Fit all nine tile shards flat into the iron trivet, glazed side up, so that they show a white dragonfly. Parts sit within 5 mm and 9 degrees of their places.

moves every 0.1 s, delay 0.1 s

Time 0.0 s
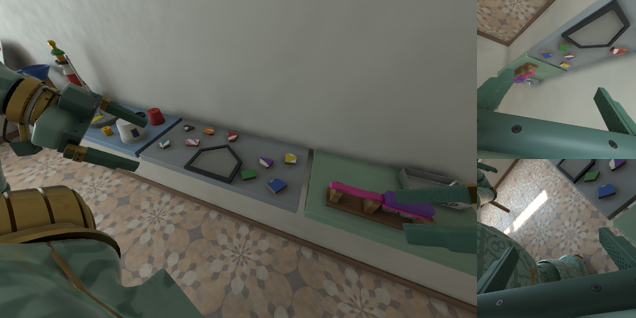C543 R554553280425556534561540569110e612571212 L451553318569568524480487597110e384577282

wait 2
L502499499499501499500
L505499497497502498500
L508499496496503497500
L510498494494505496500
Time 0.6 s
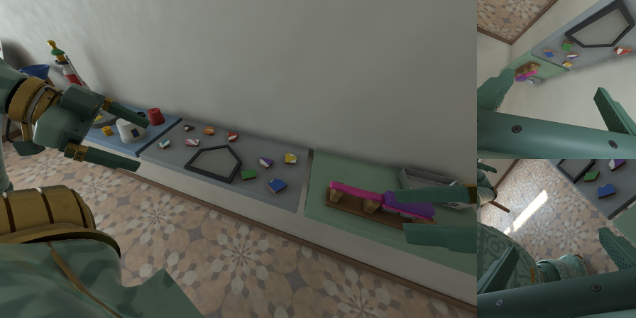C543 R555553281425556534561540568110e612571212 L452553318571567520482490598110e384577283

L513497491492506495500e501498506
L516496489490507495500
R500499499 L518495487488508494500
L519493485485509493500
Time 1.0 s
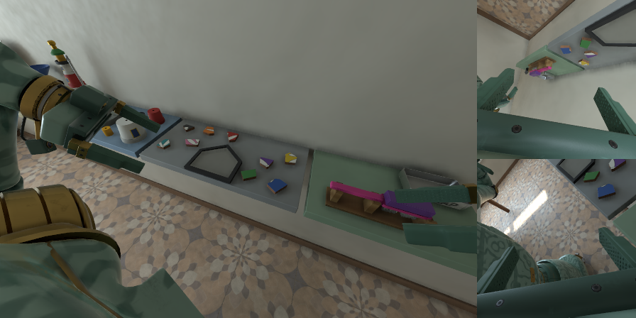C543 R554553281425556534561540569110e612571212 L460551313577563502492506600110e386576288

L519491483482510493500e504497513
L519489481480511493500e504495514
L519486479477512493500
L519483479474512494500
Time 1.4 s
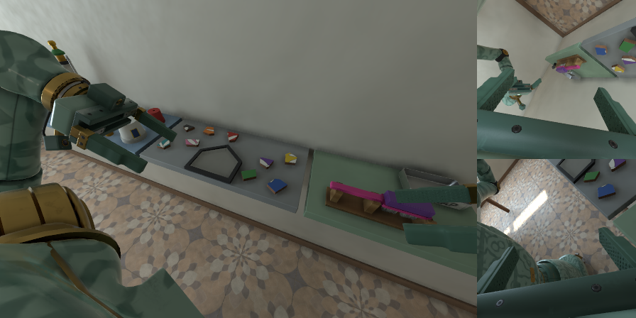C543 R555553280425557534561540568110e612571212 L468547306581552473510534593110e387575294

L517480478471512496500
L515477478468512498500
L514474481465512500500e507493518
L512471485462512503500e509493519
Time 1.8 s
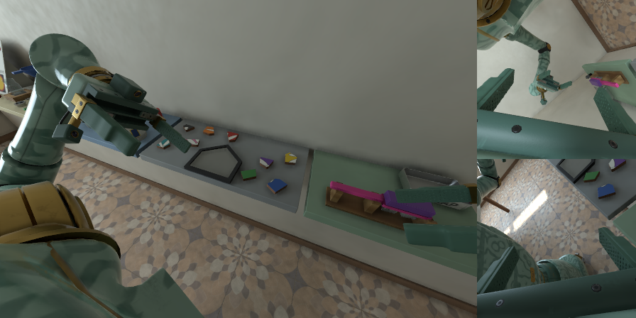C543 R555552280425557534561540568110e612571212 L475537297574529440525571566110e390571302

L512468490459512506500e508491518
L512466497456511509500e507489517
L514465505454510512500e506488516
L517466514452510516500e505487515
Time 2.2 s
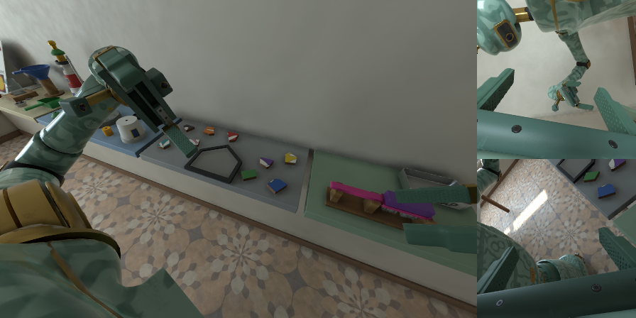C543 R555553281425557534561540568110e612571212 L479525295562498422522596515110e392567308

L520469524450509519500e506486514
L524475534448508522500e505486512
L528483544446507524500e504485510
L532493553444506526500e504484509
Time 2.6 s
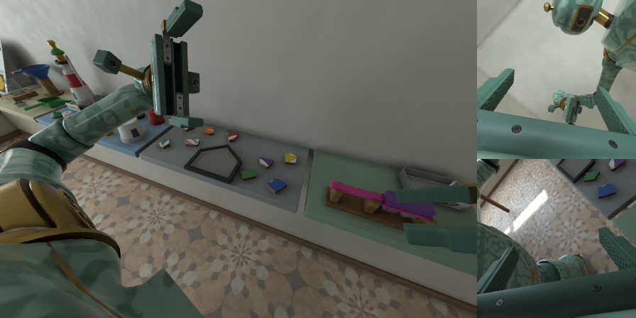C543 R554552280425557534561540568110e612571212 L490513308559455433486577437110e395558316

L536505562443503528500
L541517564445498530500
L541522554453493528500
L536521542463490524500
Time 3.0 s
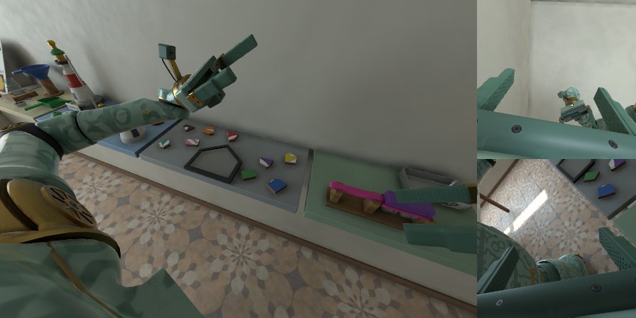C543 R555553280425557534561540568110e612571211 L504517330577445468468510406110e396553318

L529519536469488521500
L524519536471487520500
L519522535471487519500
L515525532471488518500
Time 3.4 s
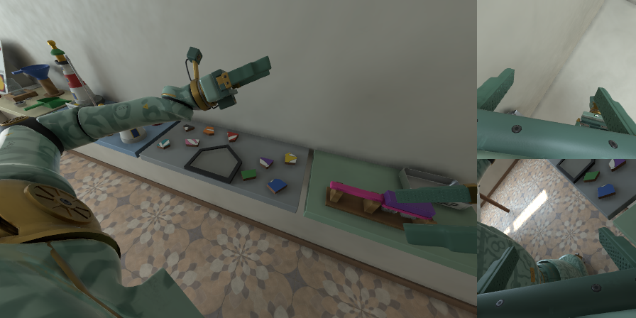C543 R555552280425557534561540568110e612571212 L517525346594465503488460409110e397551320

L511529527470488518500
L506533521471488519500
L502536514472489520500
L498537508473490520500e505495505
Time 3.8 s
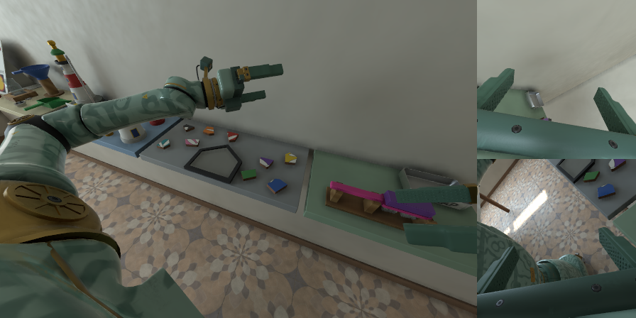C543 R555553280425556534561540568110e612571212 L521538357596498527517426435110e399551322

L493537503474490520500e505493505
L489537498476490520500e503495504
L485536494478491520500e505496504
L482533491481492521500e506496505
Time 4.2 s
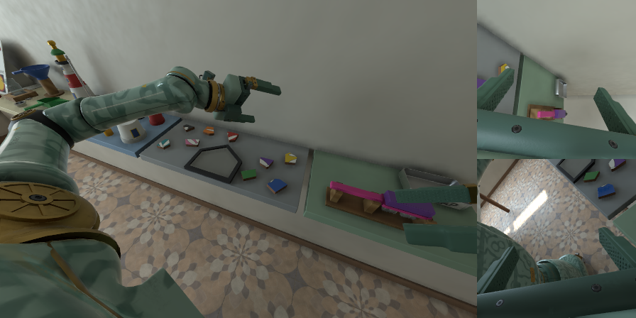C543 R555553281425556534561540568110e612571212 L518554358587536534547417469110e401549323

L479529488483492521500e505496505
L477526486485492521500e505496505
L475522486488493520500
L474518487490494519500
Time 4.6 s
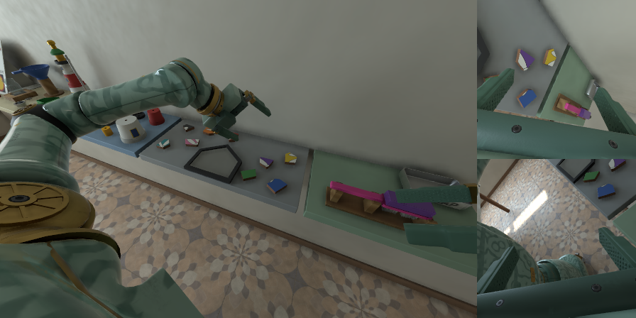C543 R554552280425556534561540568110e612571211 L509566353567567530572430495110e402547325

L473515488492495519500
L474512489493496518500
L474508490495496517500
L475505492497497516500
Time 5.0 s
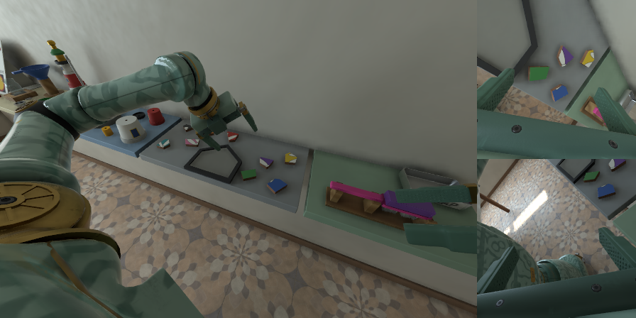C543 R554552280425556534561540568110e612571212 L498572348545585526587452508110e404546326

L477503494498498514500
L479501495499498513500
L481500496500498512500
L484499498501499510500
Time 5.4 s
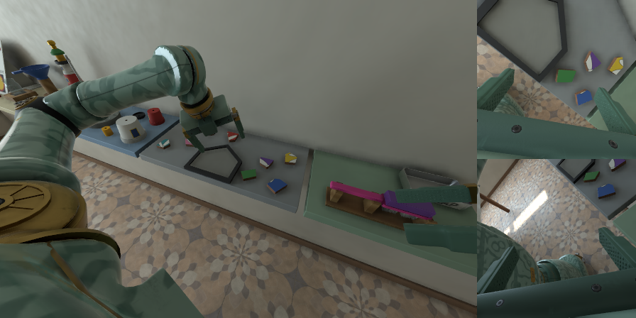C543 R555552280425556534561540568110e612571211 L489574346526593525595470512110e405544327

L486498499501500508500
L488498499501500507500
L490498499501499506500
L492498499501499505500
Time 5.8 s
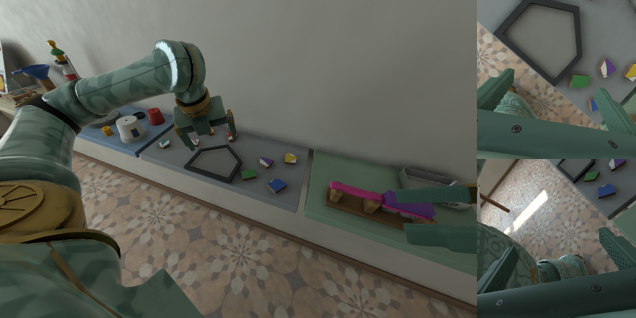C543 R555552280425556534561540568110e612571212 L483573345515595527597481513110e405543328

L494498500500500504500
L496498500
L498499500500500501500
hold
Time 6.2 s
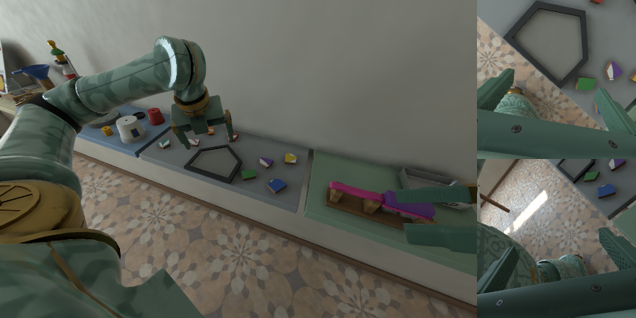C543 R555552280425556534561540568110e612571212 L481573346510596527598486513110e406542328

hold
L502502505501500500460
L504506513501500501460
L507512525501500502460
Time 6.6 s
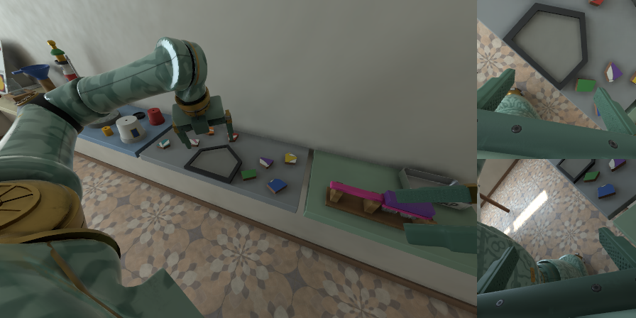C543 R555552280425556534561540569110e612571212 L482573347510596528598486513092e406543328

L510517535502499503486
L512521543503499504500
L512523547503499504500
L513524548503500504500
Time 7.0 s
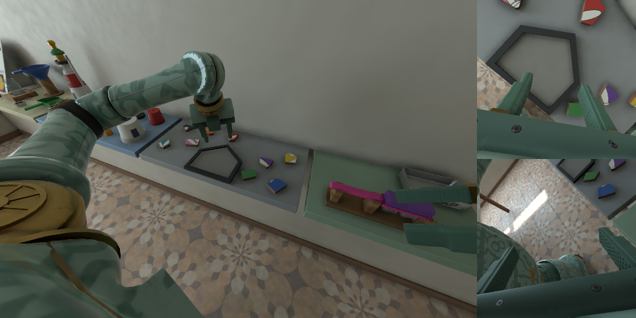C543 R554552280425557534561540568110e612571212 L486581363505595530599490514063e413547332

L513524549504500504500
L513524548504499503500
L513523548504499503500
L513522545504499503500
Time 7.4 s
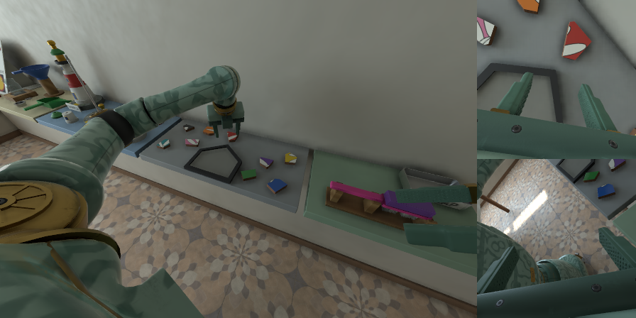C543 R555552280425557534561540568110e612571212 L493593386499594534599496515063e429557336

L512520541503500503500
L508514530503500502500
L505508519
L502502509502500501500
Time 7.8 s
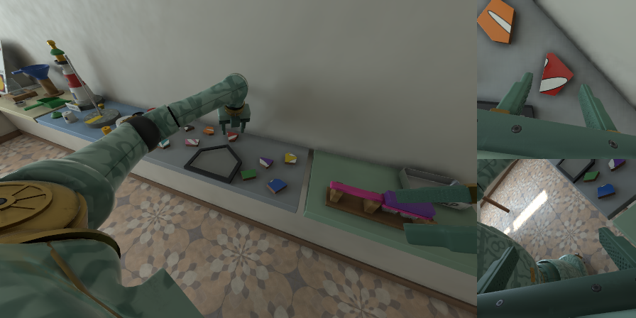C543 R554552280425557534561540568110e611571211 L496599398495593536599499515063e439560338

hold
hold
hold
hold
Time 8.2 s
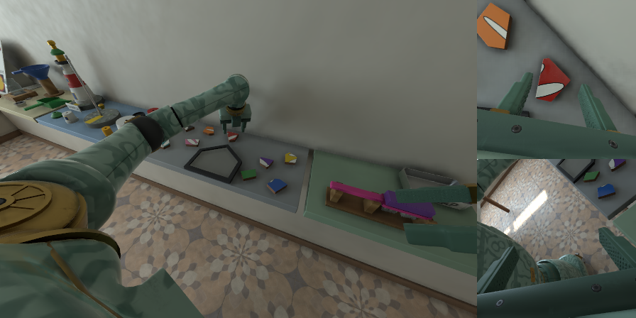C543 R555552280425556534561540568110e612571212 L497600400495593537599500515063e441561338

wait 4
L498504502
L498509505
L498513506501500500500
L499512505
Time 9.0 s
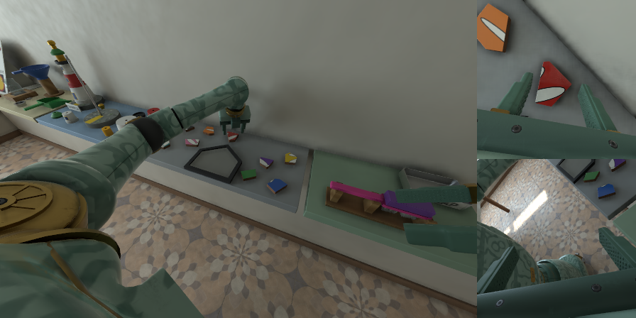C543 R555552280425556534561540568110e612571211 L496602401495593537599500515063e441561338

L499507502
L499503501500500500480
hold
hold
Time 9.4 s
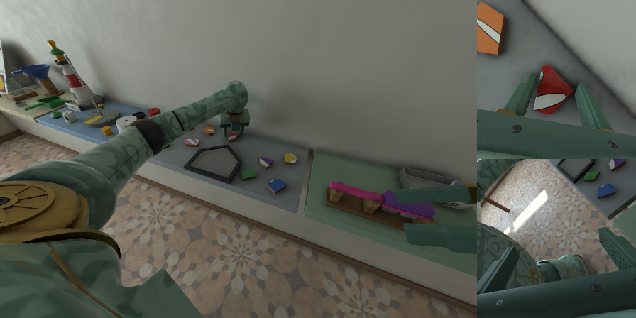C543 R555552280425556534561540568110e612571212 L496605403494593537599500515046e442563337

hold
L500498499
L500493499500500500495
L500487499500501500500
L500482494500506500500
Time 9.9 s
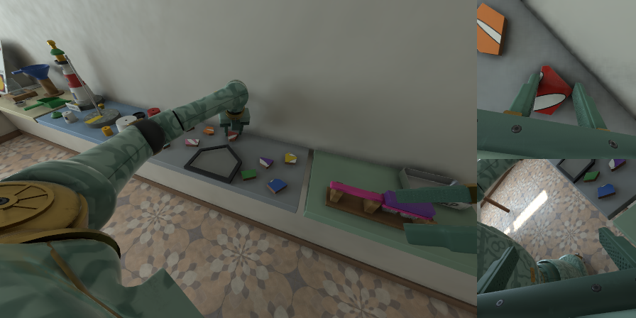C543 R554552280425556534561540568110e612571211 L496603402495593538599500514046e441562338

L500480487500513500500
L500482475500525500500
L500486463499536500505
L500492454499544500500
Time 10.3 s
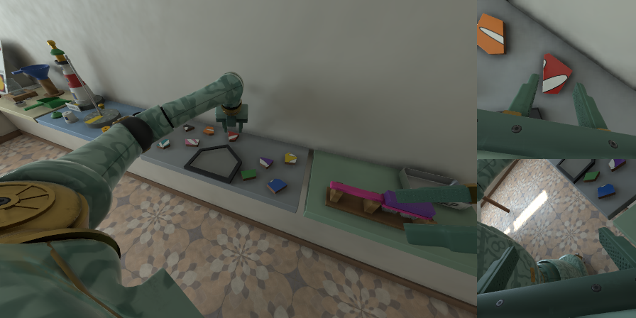C543 R555552280425556534561540569110e611571211 L496596395504592538599500488043e435560337

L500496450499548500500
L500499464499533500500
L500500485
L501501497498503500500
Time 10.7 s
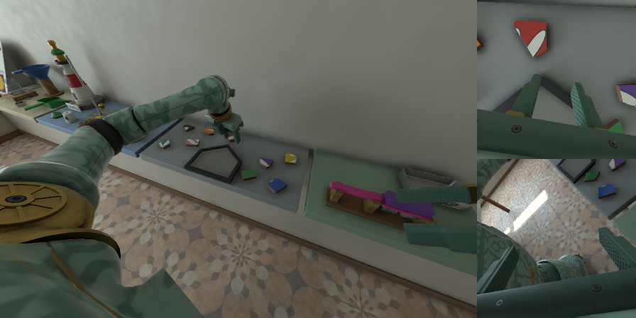C543 R555552280425556534561540569110e612571212 L496595379523592531580501440042e419559332

hold
hold
L500500503500496500521
L500504521500478500500
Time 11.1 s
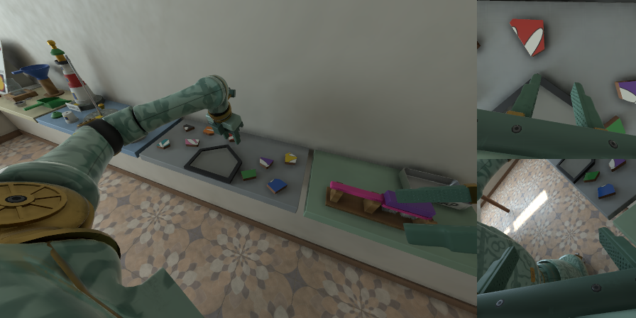C543 R555552280425556534561540569110e612571212 L496595379523593530579500439043e419559332

L501508541500459500500
L501510550501449500500
L500509547501450501500
L500504528501467500500
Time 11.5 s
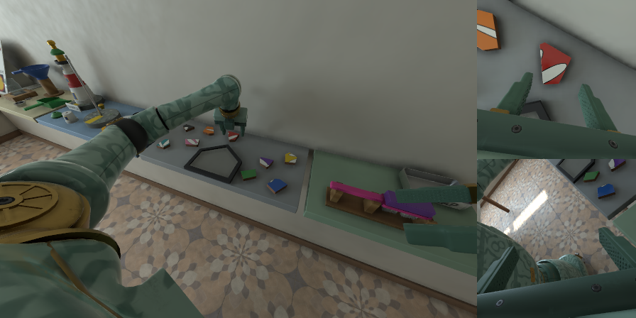C543 R554552280425557534561540568110e611571211 L497599395503593537600500492063e431561336

hold
hold
L499499500501500500500
hold
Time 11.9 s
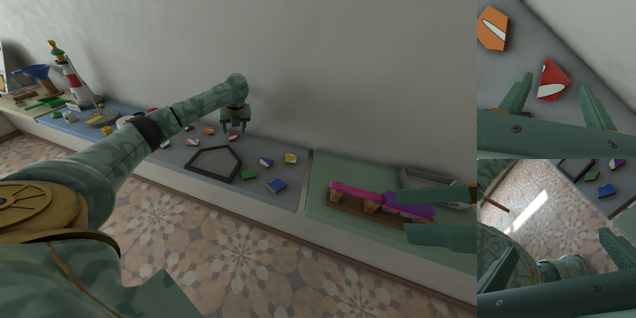C543 R555552280425557534561540569110e612571212 L497599400496593537599499512063e441561338

L500501500
L499505502
L499510504
L499513505500501500500
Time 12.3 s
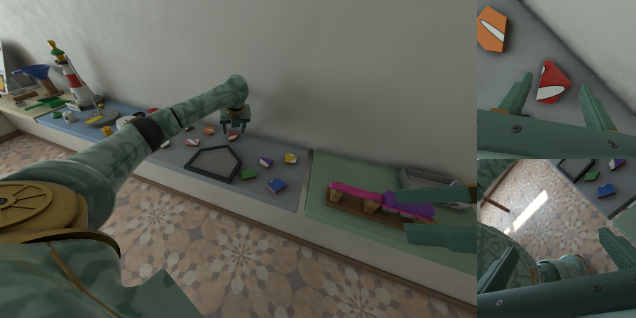C543 R555552280425556534561540568110e612571212 L497601401496593537599500512063e441561338

L499512505
L500507503
L500503501501500500479
hold
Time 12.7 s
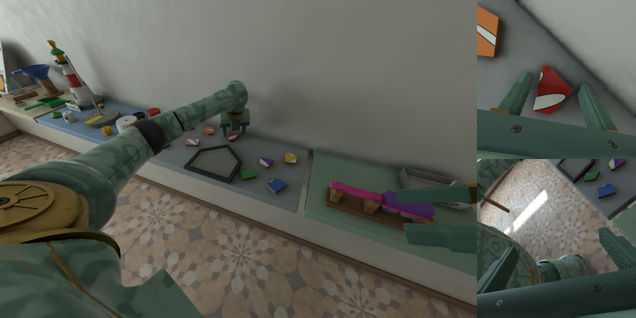C543 R554552280425556534561540568110e612571211 L497605403496593537599500511063e442563337

hold
hold
L500498500
L500493500500500500495
L500487499500501500500
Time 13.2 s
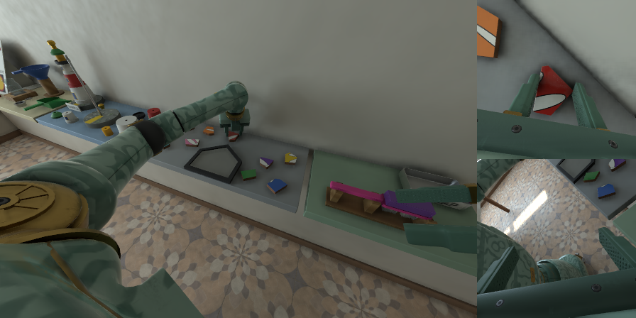C543 R555552280425556534561540568110e612571211 L497605403496592538599500511046e442563337

L499482493500506500500
L500480486500513500500
L500482474500524500500
L500486463499535500500
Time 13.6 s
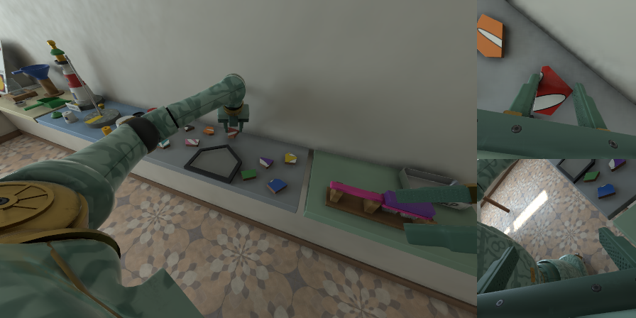C543 R554552280425556534561540569110e611571211 L497597397503592539600500492046e435561337

L499492454499543500500
L499496449499547500500
L499500446499549500500
L499503446499549500500
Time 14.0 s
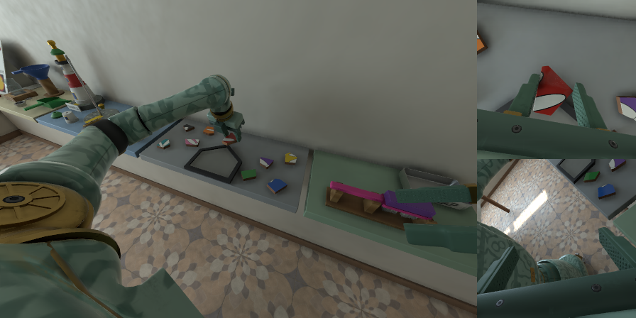C543 R555552280425556534561540569110e612571212 L496595377526592529574500433046e417559331

L499506448499547500500
L498508453498542500500
L498508465499531500500
L499506478499520500500
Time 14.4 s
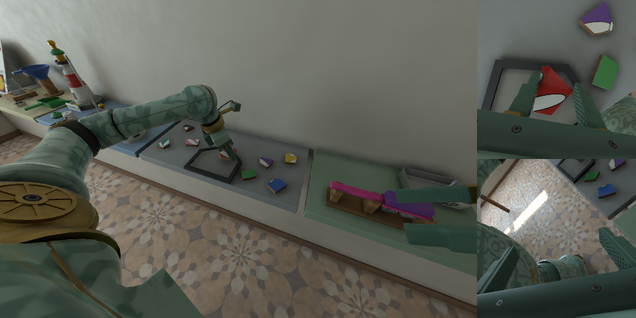C543 R555552280425556534561540569110e612571212 L495598358537592510525500403046e407556327

L500503489499510500500
hold
hold
hold
L499501499
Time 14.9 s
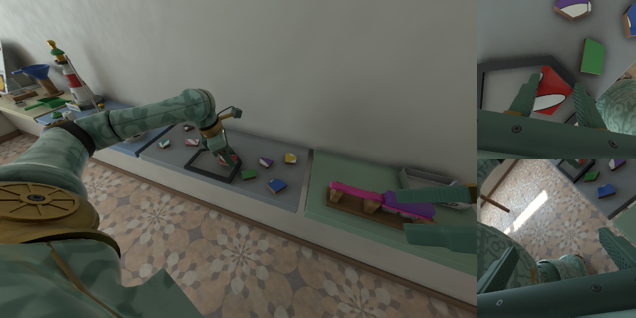C543 R555552280425556534561540568110e612571212 L495599355538592506517500401046e407556326

L499503499501500500500
L499504499
L500504500
L500505500
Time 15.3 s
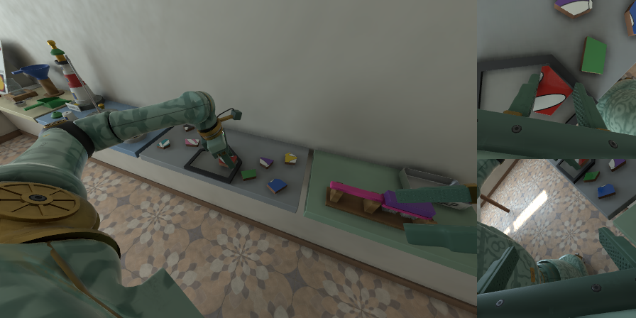C543 R555552280425556534561540568110e612571212 L495601355538592507517500401046e406557326

L500506499
L500505499
L501504500
L501503500
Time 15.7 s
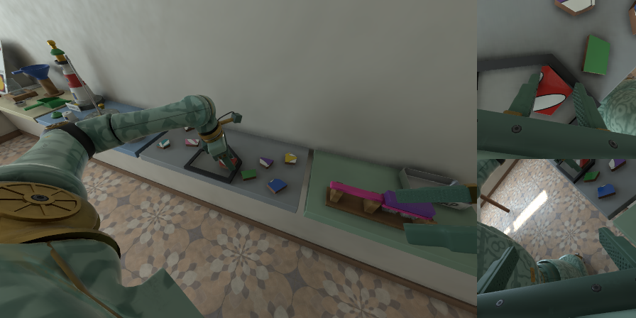C543 R555552280425556534561540568110e612571212 L495603355538592507517500401046e406557326

L501502500
hold
hold
L500500500500500500510
L500500500500500500506
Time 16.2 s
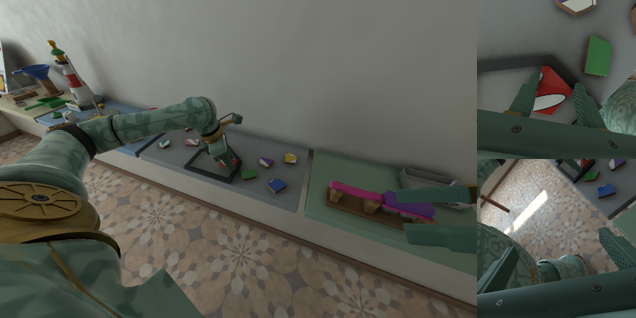C543 R555552280425556534561540568110e612571212 L496604355538592507517500401046e407558326

hold
hold
L500497499
L500493499
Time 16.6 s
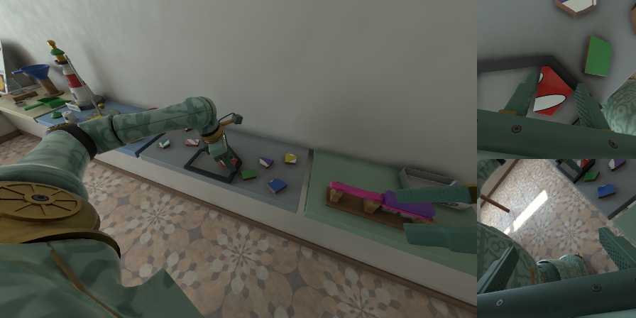C543 R555552280425556534561540568110e612571212 L496604355538592507517500401052e407558326

L497489503500499500500
L493486508500498500500
L485487517500496500506
L475489529500493500500
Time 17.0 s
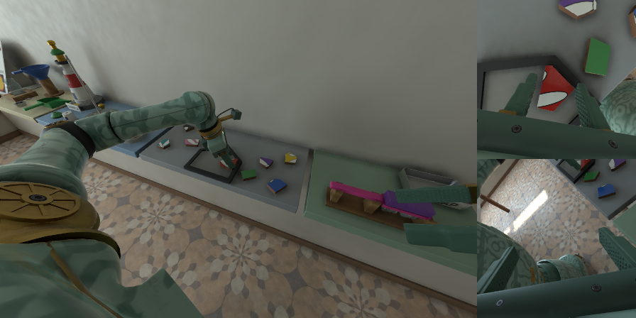C543 R554552280425556534561540568110e612571212 L494600357538592507518500402052e406556326

L467491538500490500500
L463494544500489500500
L462497546501489500500
L461498546501489500500
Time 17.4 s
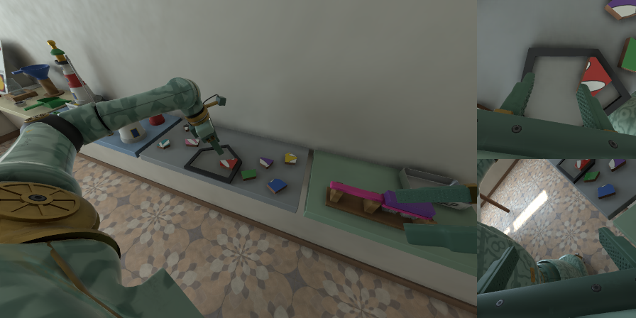C543 R555552280425556534561540569110e612571212 L482597372536592511530500405058e402552324

L460499546500488500500
L460500547500488500500
L461501547501488500500
L461502547501488500500
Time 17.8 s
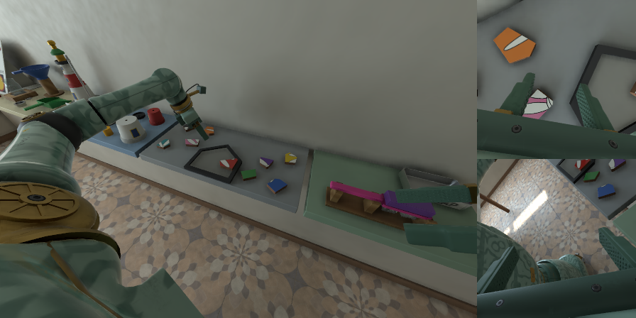C543 R555552280425556534561540568110e612571212 L465597392534592517546499411058e403551325

L462503545501489501500
L464505542501489501500
L471506534501491501500
L481505523501494501500
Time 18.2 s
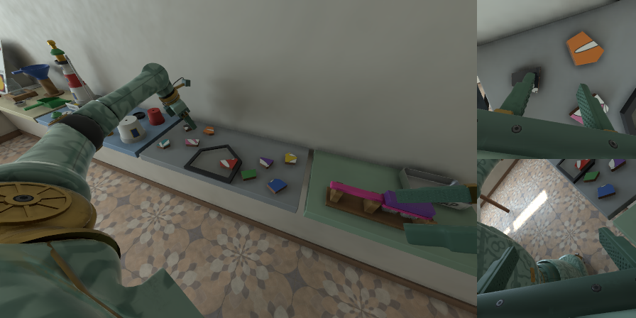C543 R555552280425557534561540568110e612571211 L448598413531592523561499421058e414555331

L490503513501496501500
hold
L499500501
hold
